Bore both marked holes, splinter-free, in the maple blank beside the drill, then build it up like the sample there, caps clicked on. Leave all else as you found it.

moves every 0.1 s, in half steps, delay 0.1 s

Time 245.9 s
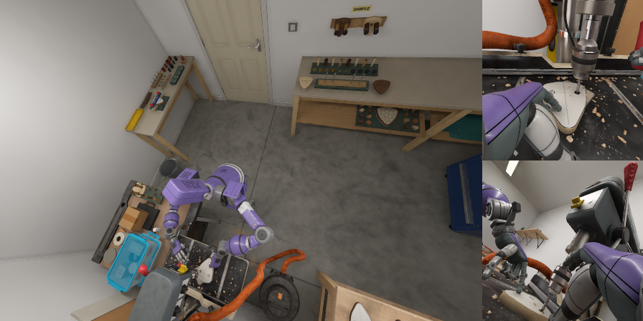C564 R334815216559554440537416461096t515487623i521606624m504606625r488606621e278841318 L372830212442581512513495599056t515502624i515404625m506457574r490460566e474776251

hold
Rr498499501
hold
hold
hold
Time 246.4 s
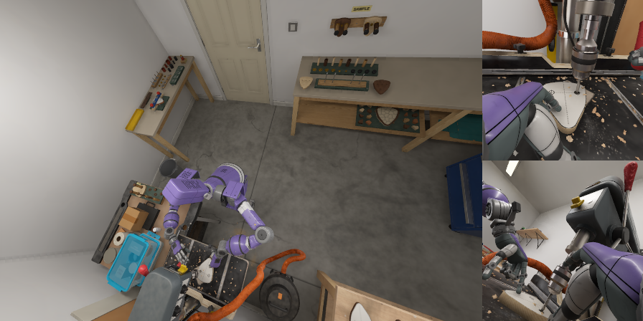C564 R334815216559554440537416461096t515487623i521606624m504606625r488607621e278841318 L372830212442581512513495599056t515502624i515404625m506457574r490460566e474776251

hold
hold
hold
Rr497498501
Li499500499
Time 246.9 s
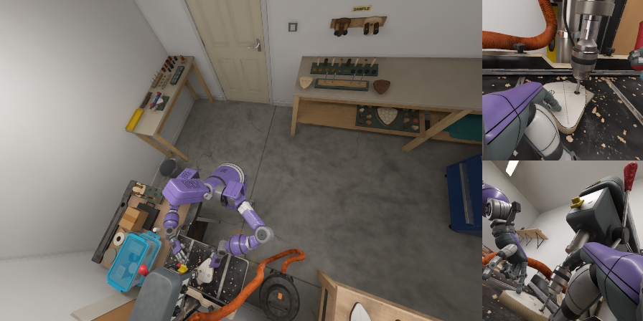C564 R334815216559554440537416461096t515487623i521606624m504606625r488607621e278841318 L372830212442581512513495599056t515502624i515404625m506457574r490460566e474776251

hold
hold
hold
hold
L500504498i499501501
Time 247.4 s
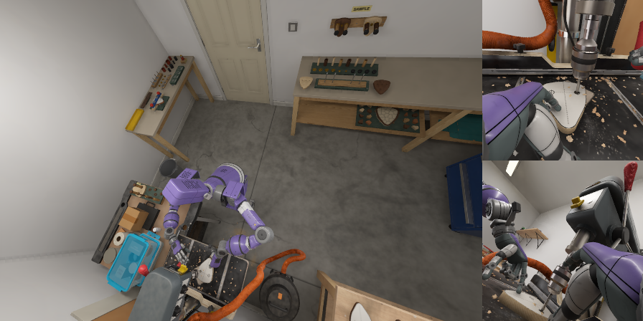C564 R334815216559554440537416461096t515487623i521606624m504606625r488607622e278841318 L372830212442581512513495599057t515502624i515404625m506457574r490460566e474776251

hold
hold
hold
hold
hold
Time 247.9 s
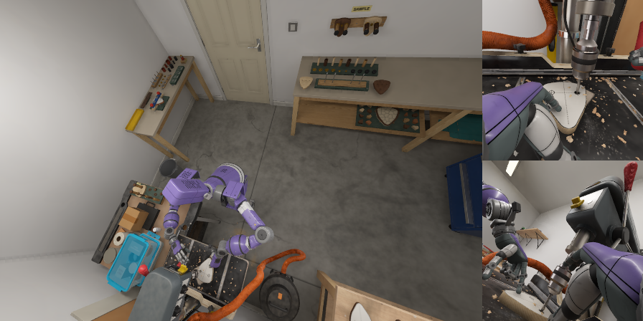C564 R334815216559554440537416461096t515487623i521606624m504606625r487607622e278841318 L372830212442581512513495599056t515502624i515405626m506457574r490460566e474776251

hold
hold
hold
hold
hold
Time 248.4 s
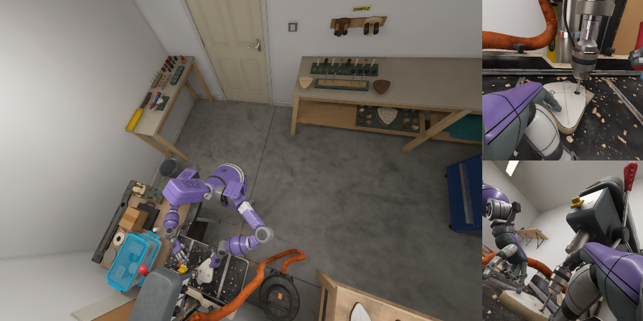C564 R334815216559554440537416461096t515487623i521606624m504606625r487607622e278841318 L372830212442581512513495599056t515502624i515405626m506457574r490460566e474776251

hold
hold
hold
hold
Li500499499
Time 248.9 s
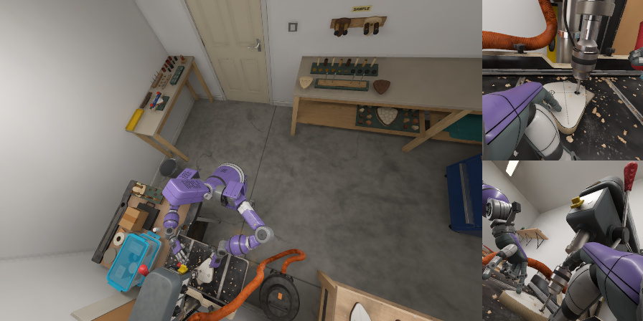C564 R334815216559554440537416461096t515487623i521606624m504606625r487607622e278841318 L372830212442581512513495599056t515502624i515405626m506457574r490460566e474776251

hold
hold
Li499500500
hold
hold
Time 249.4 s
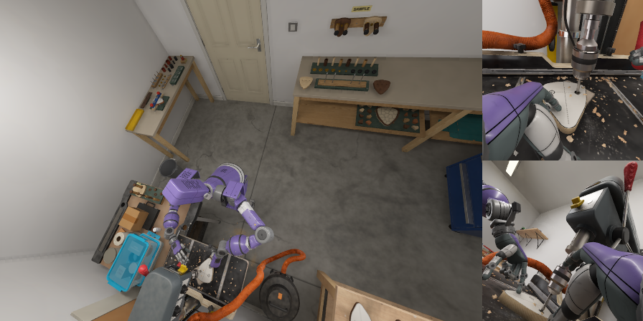C564 R334815216559554440537416461096t515487623i521606624m504606625r487607622e278841318 L372830212442581512513495599057t515502624i515404625m506457574r490460566e474776251

Rr498497500
hold
Rr498498500
hold
hold
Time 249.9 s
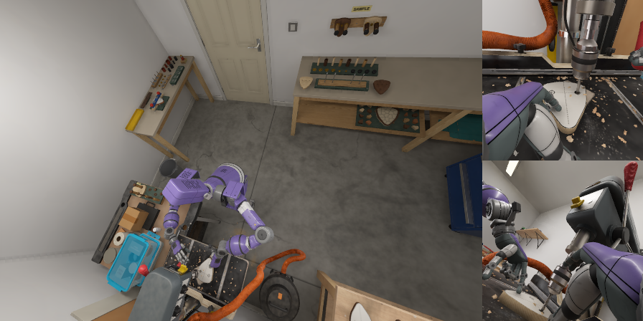C564 R334815216559554440537416461096t515487623i521606624m504606625r488606621e278841318 L372830212442581512513495599056t515502624i515404625m506457574r490460566e474776251

Li498500501
Rr498499501
hold
Rr498499501
Li499499499
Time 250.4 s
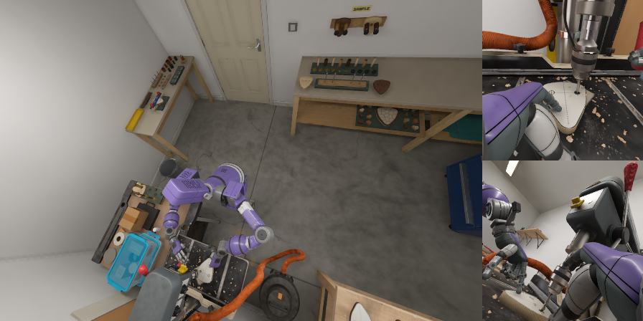C564 R334815216559554440537416461096t515487623i521606624m504606625r488607621e278841318 L372830212442581512513495599056t515502624i515405626m506457574r490460566e474776251

hold
hold
hold
hold
hold
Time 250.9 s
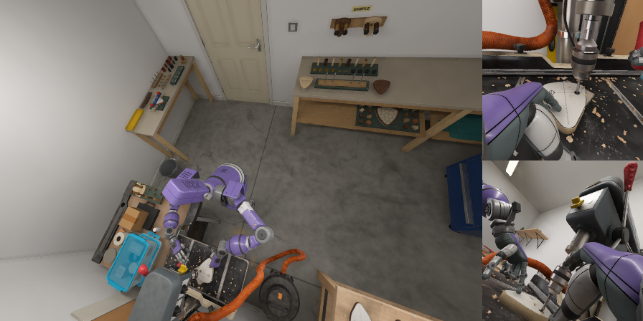C564 R334815216559554440537416461096t515487623i521606624m504606625r488607622e278841318 L372830212442581512513495599056t515502624i515404626m506457574r490460566e474776251

hold
Rr497498501 Li499499499
hold
hold
hold
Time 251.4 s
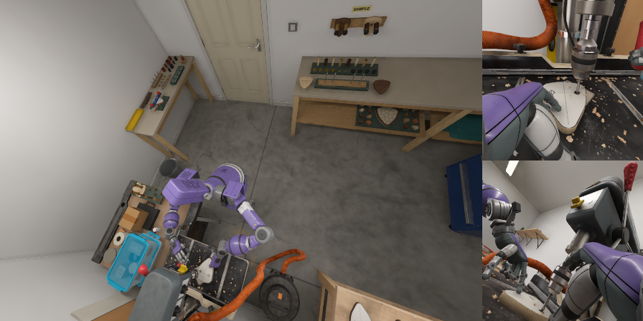C564 R334815216559554440537416461096t515487623i521606624m504606625r488607622e278841318 L372830212442581512513495599057t515502624i515404625m506457574r490460566e474776251

hold
Li499500500
hold
Rr497497500
Li499500501
